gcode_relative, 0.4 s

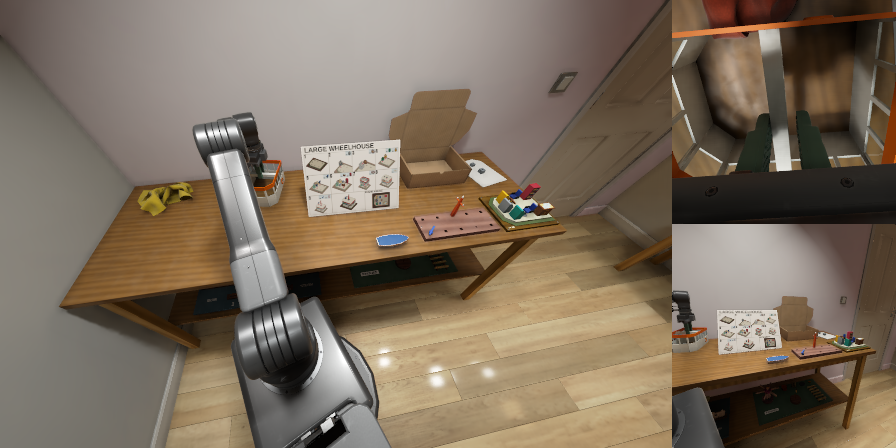R 785 -164 100, 0 0 -100, 85 -53 0, 21. Base. Camera -99 -40 716, 56 -33 -76, -50 -87 0

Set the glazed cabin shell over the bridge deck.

G91 G1 X0.3 Y0.1 Z8.6 A0.0 B0.0 C0.0 S0.0
